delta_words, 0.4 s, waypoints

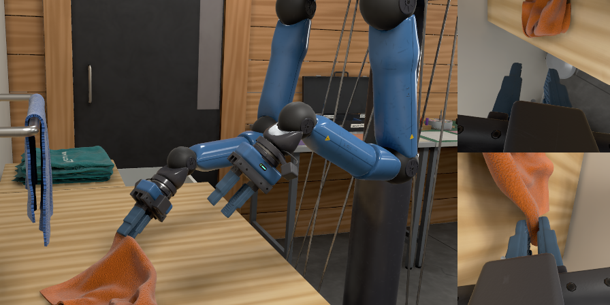R -215 470 1129, -51 64 -58, -42 -77 -48, 13. L 0 336 974, -64 73 -22, 69 68 24, 29. Base. Camera 1384, 1 23 97, 100 -4 0

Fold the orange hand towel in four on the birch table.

R left 2 up 74 away 26 tipnear 1 cw 4 tipleft 1 close 7 L right 0 B500500500
